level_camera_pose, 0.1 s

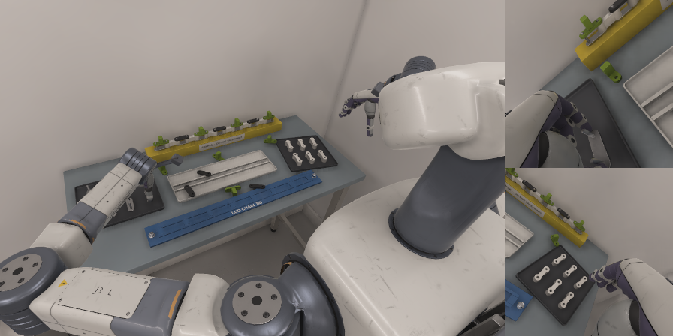R 360 457 747, 0 100 0, -49 0 87, 96, tips 15 -12 123, 21 106 124, 4 106 125, -13 107 122, -28 104 102. L -274 666 605, 1 100 0, 45 0 -89, 26, tips 15 -18 124, 15 -74 125, 6 -44 68, -10 -41 60, -22 -40 54. Base. Camera 712, 5 67 74, 100 -8 0
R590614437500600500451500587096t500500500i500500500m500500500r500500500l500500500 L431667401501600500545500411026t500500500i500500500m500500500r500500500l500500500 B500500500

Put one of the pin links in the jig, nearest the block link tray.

L442663404502600499536498407011t500494499i501505499r500501501l501500501
